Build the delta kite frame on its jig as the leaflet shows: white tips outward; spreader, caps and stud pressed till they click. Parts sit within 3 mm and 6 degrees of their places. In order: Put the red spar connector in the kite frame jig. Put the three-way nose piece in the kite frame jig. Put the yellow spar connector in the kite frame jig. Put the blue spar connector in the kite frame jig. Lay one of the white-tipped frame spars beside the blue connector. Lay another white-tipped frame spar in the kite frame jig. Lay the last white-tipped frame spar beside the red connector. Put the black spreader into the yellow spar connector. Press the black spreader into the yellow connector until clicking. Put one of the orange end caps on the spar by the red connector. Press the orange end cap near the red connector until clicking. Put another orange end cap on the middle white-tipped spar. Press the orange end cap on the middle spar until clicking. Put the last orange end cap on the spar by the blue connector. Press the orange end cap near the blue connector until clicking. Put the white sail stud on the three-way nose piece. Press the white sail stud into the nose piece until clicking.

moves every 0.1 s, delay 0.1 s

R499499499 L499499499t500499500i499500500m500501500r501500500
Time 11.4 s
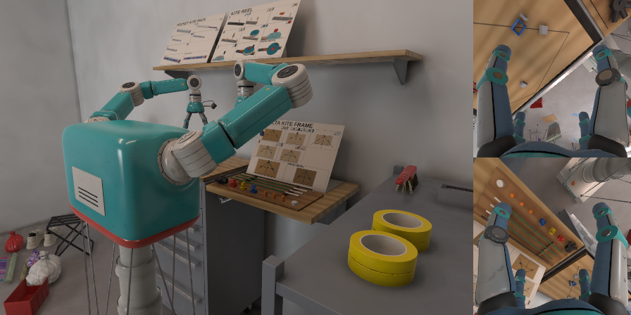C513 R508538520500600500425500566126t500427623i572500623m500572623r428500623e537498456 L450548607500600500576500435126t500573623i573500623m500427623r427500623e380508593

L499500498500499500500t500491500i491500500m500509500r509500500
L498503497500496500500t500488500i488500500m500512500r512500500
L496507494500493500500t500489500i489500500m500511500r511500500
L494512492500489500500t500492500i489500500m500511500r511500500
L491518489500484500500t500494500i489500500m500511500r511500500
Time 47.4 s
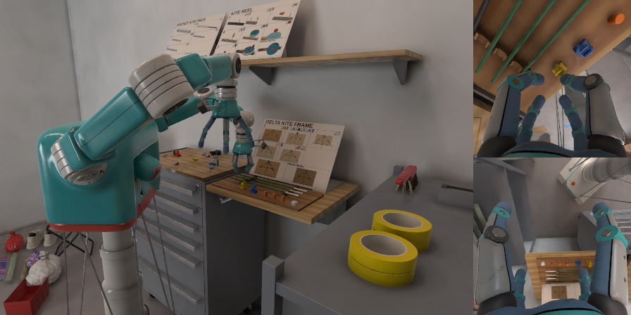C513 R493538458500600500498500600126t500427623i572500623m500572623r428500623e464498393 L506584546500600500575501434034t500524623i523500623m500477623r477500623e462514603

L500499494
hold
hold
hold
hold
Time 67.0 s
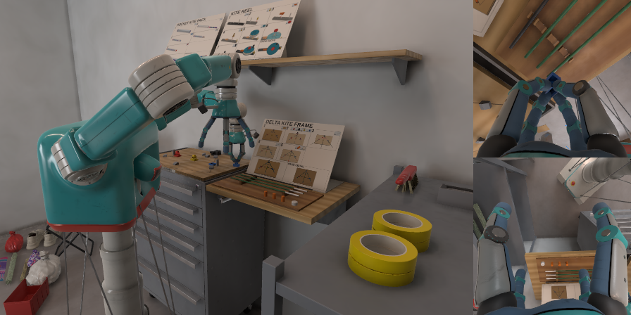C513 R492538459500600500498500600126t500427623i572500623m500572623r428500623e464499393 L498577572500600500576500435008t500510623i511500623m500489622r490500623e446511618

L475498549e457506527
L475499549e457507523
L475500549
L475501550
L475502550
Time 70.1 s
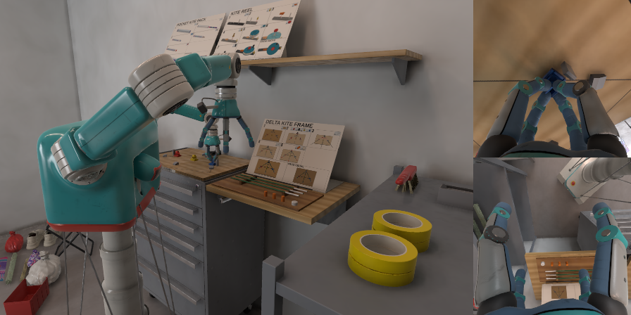C513 R492538458500600500498500600126t500427623i572500623m500572623r428500623e464498393 L467592632501600499570498428008t500510623i511500623m500489622r489500623e397520636

Lt500498499i497500499m500502499r503500499
Lt500501500i501500500m500499500r499500500
Lt500502500i502500500m500498500r498500500
Lt500503500i503500500m500497500r497500500
Lt500504500i504500500m500496500r496500500
Lt500509500i509500500m500491500r491500500
Lt500508500
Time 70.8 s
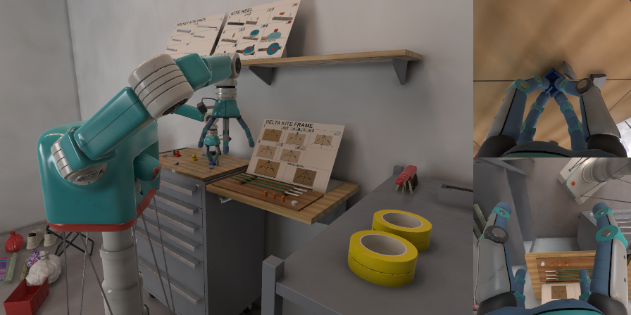C513 R492538459500600500498500600126t500427623i572500623m500572623r428500623e464498393 L467592632501600498570498428017t500515623i515500623m500485623r485500623e397520636

Lt500506500r493500500
hold
hold
L500496499t500503501i501500500
L500492499
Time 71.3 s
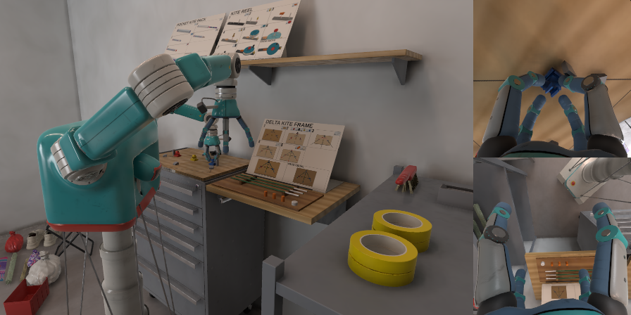C513 R492538459500600500498500600126t500427623i572500623m500572623r428500623e464498393 L467592632501600498570498428030t500521623i522500623m500478623r477500623e397520636

L500487500
L500484500
L499482500t500499500
L499482500
L499485500
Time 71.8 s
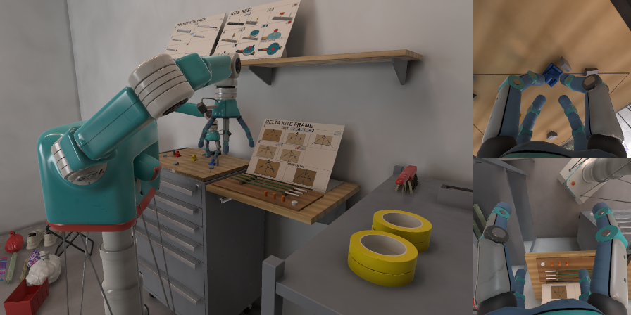C513 R492538459500600500498500600126t500427623i572500623m500572623r428500623e464498393 L467585632501600498570498428032t500523623i523500623m500478623r477500623e395520636

L499490500
L499495500
hold
hold
L503497497t500495500i496500500m500503501r503500501
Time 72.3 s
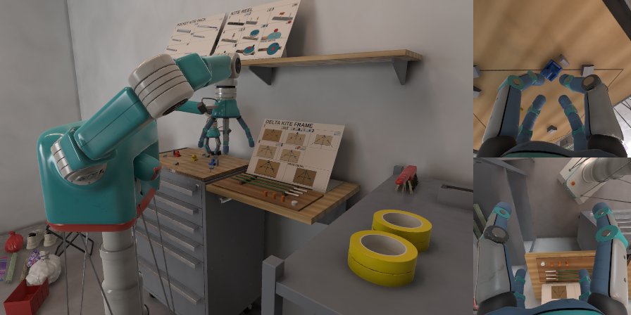C513 R492538459500600500498500600126t500427623i572500623m500572623r428500623e464498393 L467582632501600498570498428031t500522623i523500623m500478623r477500623e395520636

L508496494i495500500m500504501r504500501
L515494489i495500500m500504500r505500500
L521492484t500497498i496500498m500504498r505500498
L529491477500501500500t500499500i498500500m500502500r502500500
L535491472500502500500r501500500
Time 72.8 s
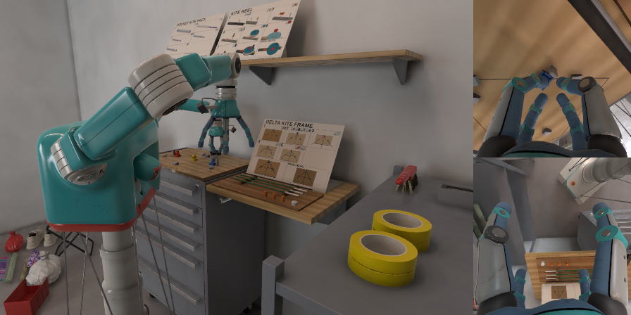C513 R492538459500600500498500600126t500427623i572500623m500572623r428500623e464498393 L475579626501600498569498428021t500517622i517500622m500482622r482500623e401519636

L540494468500505500500e546491491
L542497467500508500500e549489486
L543498467501510500500
L542502466501511500500
L541505468501511500500
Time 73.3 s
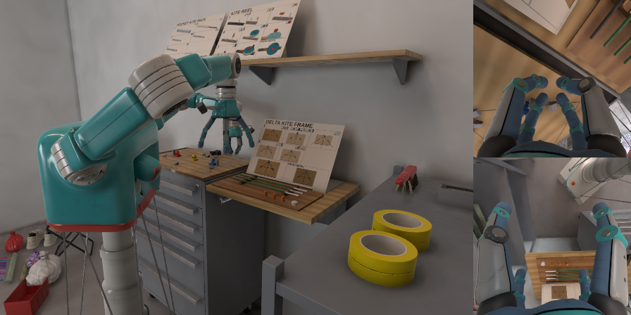C513 R492538458500600500498500600126t500427623i572500623m500572623r428500623e464499393 L498578609500600499559499419021t500517623i517500623m500483623r483500623e426515630

L537507471500510500500
L530507475500508499500
L523506481500506499500
L515504488500504500500
L509503492500503500500
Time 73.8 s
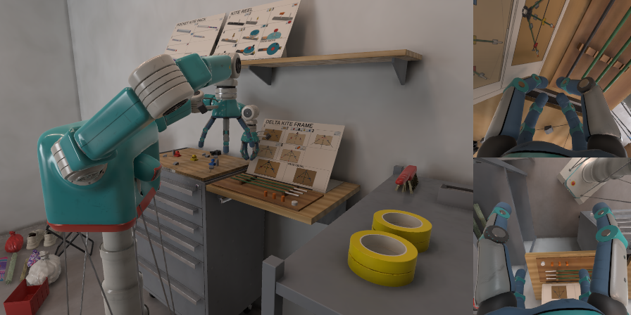C513 R492538458500600500498500600126t500427623i572500623m500572623r428500623e464499393 L516582595500600499546500411021t500517623i517500623m500483623r483500623e447517620

L504501496
hold
hold
hold
hold
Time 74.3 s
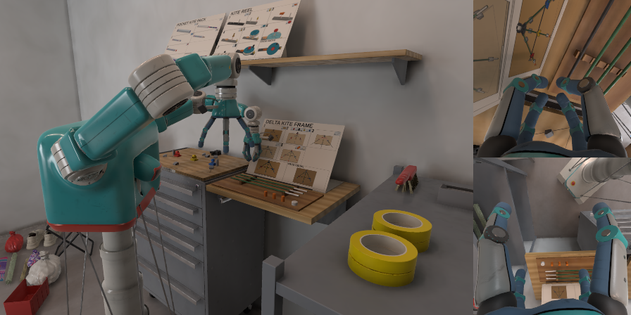C513 R492538459500600500498500600126t500427623i572500623m500572623r428500623e464499393 L518582594500600499544500410021t500517623i517500623m500483623r483500623e450517618

B500500496
B500500485
B501500468
L499498499 B501499452
R499499498 L501499498 B501498441
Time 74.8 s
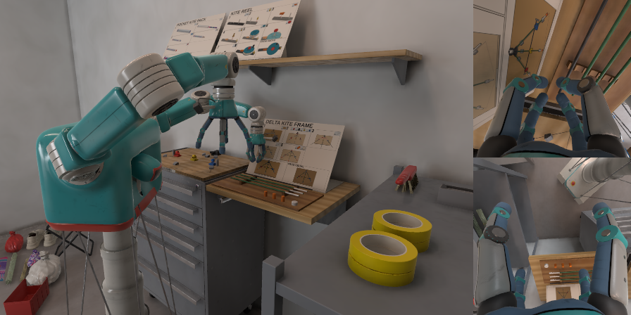C513 R490538453500600500504500600126t500427623i572500623m500572623r428500623e460499391 L524582587500600499539500408021t500517623i517500623m500483623r483500623e456517616

B502496434
R500499499 B503494433
B502492437
B501489447
B501487458
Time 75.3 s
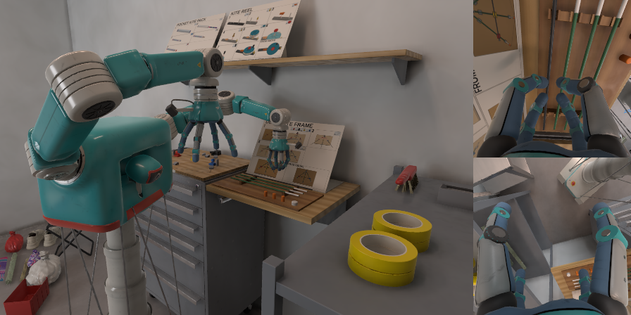C513 R480538432500600500528500596126t500427623i572500623m500572623r428500623e435499380 L545583554499600500515500401021t500517623i517500623m500483623r483500623e486518599

B500485473
B499483489
R499498503 L498498503
L497497502500500499500
R498498500
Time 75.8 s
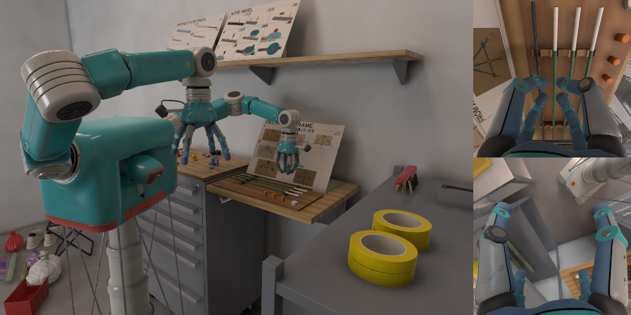C513 R477538428500600500535500594126t500427623i572500623m500572623r428500623e427499377 L551583544500600500508500400021t500517623i517500623m500483623r483500623e497517591

hold
hold
L498499501
hold
hold
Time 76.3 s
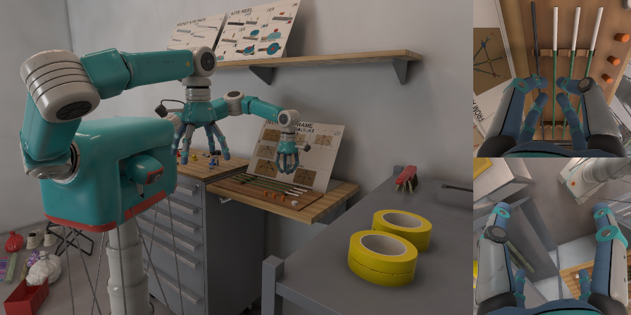C513 R477538427500600500535500594126t500427623i572500623m500572623r428500623e427499377 L551583544500600500508500400021t500517623i517500623m500483623r483500623e497517591

hold
L499503500 B500500500
L497507500
L497515500
L495519500
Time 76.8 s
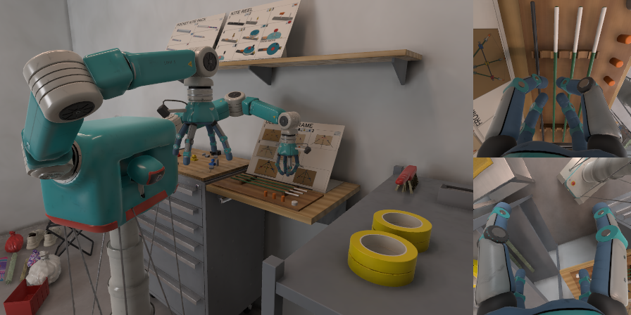C513 R479538427500600500535500594126t500427623i572500623m500572623r428500623e428499377 L551586544500600500508500400021t500517623i517500623m500483623r483500623e497518591

R496498501 L496521500500501500500
L498522499
L500517499
L499510499
L498503501
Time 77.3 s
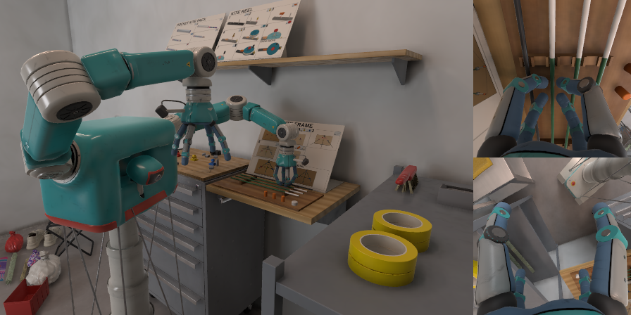C513 R477538427500600500535500594126t500427623i572500623m500572623r428500623e427499377 L550596543500600500507500400021t500517623i517500623m500483623r483500623e498522591

R498498501
L499498502
Lt500495500i495500500m500505500r504500500
Lm500506500r505500500
R499498501 Lt500494500i494500500m500506500r505500500
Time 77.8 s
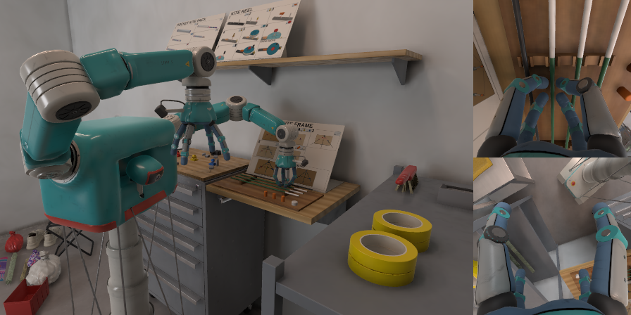C513 R477538427500600500535500594126t500427623i572500623m500572623r428500623e427499377 L549597544500600500507500400017t500515623i515500624m500484624r484500623e498523591

Lt500494500i494500500m500506500r505500500
Lt500495500i494500500m500506500r505500500
L499499500t500499500m500507500r506500500
Li499500499m500501499r506500500
Lt500492496i488500494m500512494r509500495
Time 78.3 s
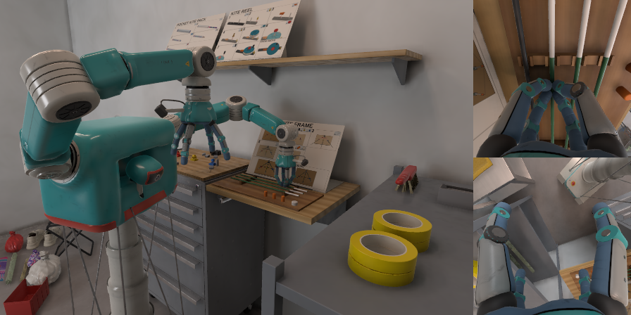C513 R477538427500600500535500594126t500427623i572500623m500572623r428500623e427499377 L549597544500600500507500400006t500510624i510500625m500491625r490500624e498523591

Li489500494
R499499500 L499497500m500510494
L499494500t500494497i489500494m500511494r509500494
L500492500t500493496i488500493m500512493r511500494
L500492500t500492495i487500492m500513492r512500493
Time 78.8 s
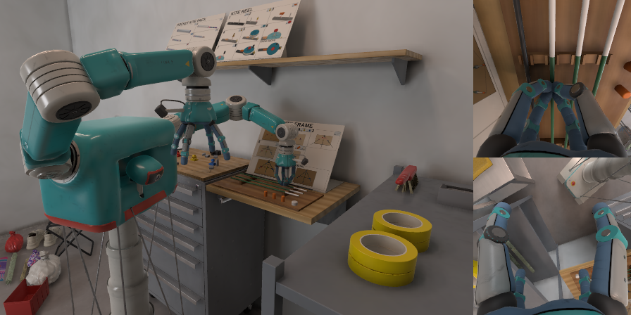C513 R477538427500600500535500594126t500427623i572500623m500572623r428500623e427499377 L549595544500600500507500400001t500507623i508500623m500492624r491500623e498523591

Lt500491495i485500491m500515491r513500492
L499497500t500490494i484500490m500516490r514500491
Lt500489493i483500489m500517489r516500490
Lt500488493i482500488m500518488r517500489
L499499501i481500487m500519487r518500488
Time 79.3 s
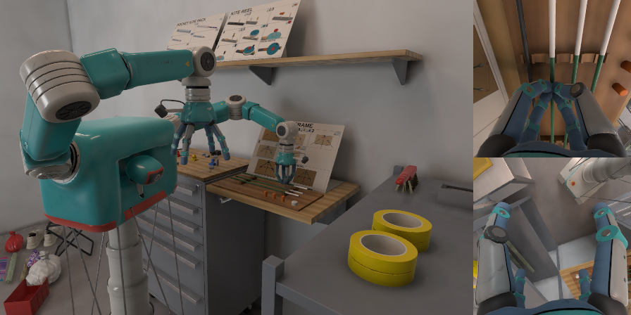C513 R477538427500600500535500594126t500427623i572500623m500572623r428500623e427499377 L549594544500600500507500400001t500507623i508500623m500492623r491500623e498522591

L499501501t500487492i480500486m500521486r519500487
L499504500t500486491i478500485m500521485r520500486
L499506500t500485490i477500484m500522484r521500485
L499506500t500489493i482500488m500518488r517500489
Lt500496498i494500497m500506497r506500497
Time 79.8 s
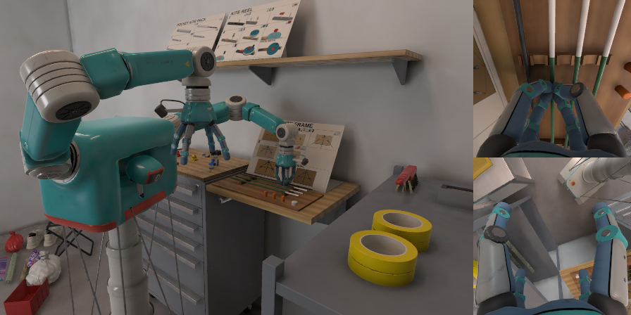C513 R477538427500600500535500594126t500427623i572500623m500572623r428500623e427499377 L549596544500600500507500400000t500506622i507500623m500493623r492500623e498523591

Lt500501500i501500500m500499500r499500500
Lt500503500i503500500m500498500r498500500
Lt500504500i504500500m500497500r496500500
Lt500504500i505500500m500496500r495500500
L499500501t500509500i509500500m500490500r491500500
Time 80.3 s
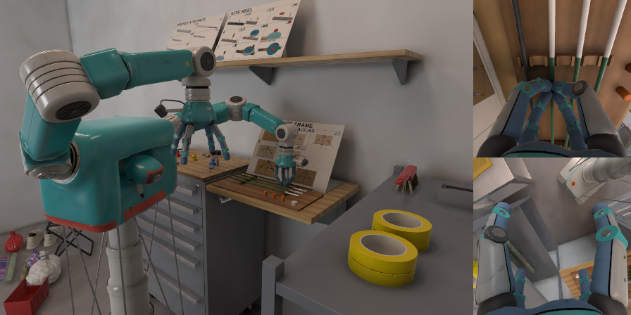C513 R477538427500600500535500594126t500427623i572500623m500572623r428500623e427499377 L549597543500600500507500400006t500510622i510500623m500490623r489500623e499523591

Lt500509500i506500500m500490499r494500500
Lt500505500m500493500
Lm500498500
hold
L500495500
L500492500m500501500
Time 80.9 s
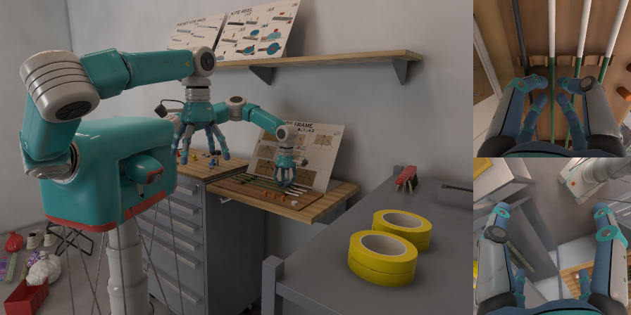C513 R477538427500600500535500594126t500427623i572500623m500572623r428500623e427499377 L549597544500600500507500400023t500518623i517500623m500482623r482500623e498523591

L499488500
L499485500
L499486500
L499490501
L499495501
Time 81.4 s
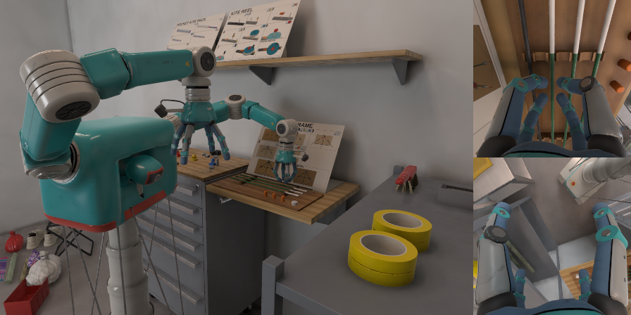C513 R477538427500600500535500594126t500427623i572500623m500572623r428500623e427499377 L549592544500600500507500400022t500518623i517500623m500483623r482500623e498521592

hold
L499498500
hold
L499499500
L499502500
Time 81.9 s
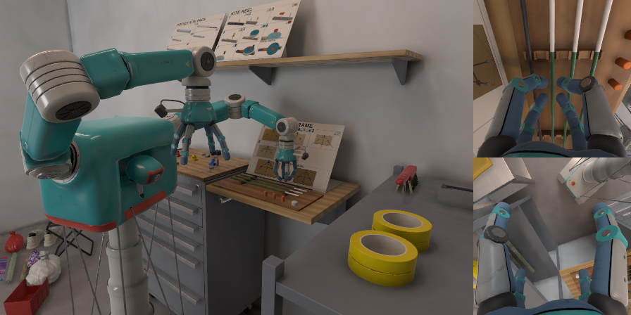C513 R477538427500600500535500594126t500427623i572500623m500572623r428500623e427499377 L549590544500600500507500400022t500518623i517500623m500483623r482500623e498521592

L499506501
L499511501
L499514500e502503498
L499513500
L499508500
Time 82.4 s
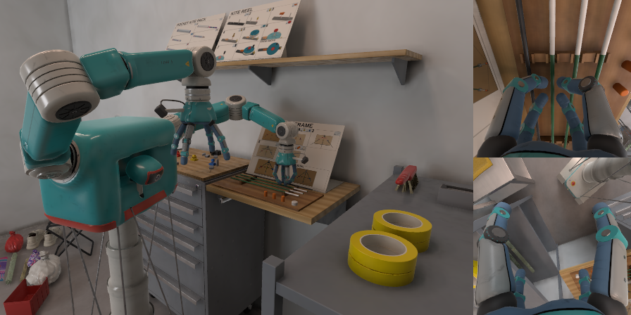C513 R477538427500600500535500594126t500427623i572500623m500572623r428500623e427499377 L549595544500600500507500400022t500518623i517500623m500483623r482500623e498522591

L499504501
hold
hold
Lt500497500i496500500m500503500r503500500
Lt500496500i495500500m500504500r504500500
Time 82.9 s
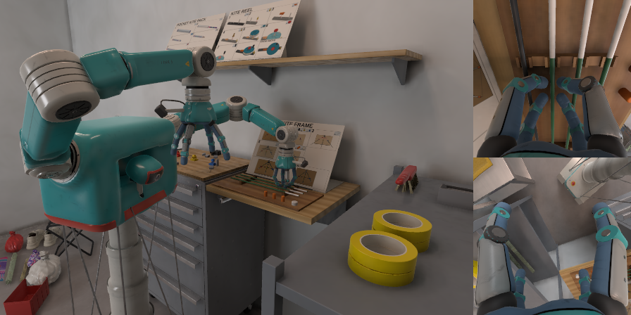C513 R477538427500600500535500594126t500427623i572500623m500572623r428500623e427499377 L549598544500600500507500400022t500518623i517500623m500483623r482500623e499523591

Li495500500m500504500r504500500
Lt500496500i495500500m500504500r505500500
Lt500496500i495500500m500504500r505500500
Li497500500m500504500r505500500
Lt500501500i500500499m500505500r500500499
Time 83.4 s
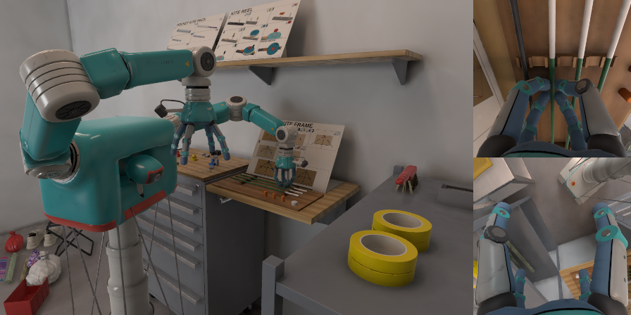C513 R477538427500600500535500594126t500427623i572500623m500572623r428500623e427499377 L549598544500600500507500400012t500513623i512500624m500487623r487500623e499523591

Lt500494497i488500494m500510495r511500495
Lt500481487i470500478m500527480r528500479
Lt500471476i460500461m500537462r539500462
L499498500t500470474i460500457m500538459r540500457
L499496500t500472476m500537461r539500459
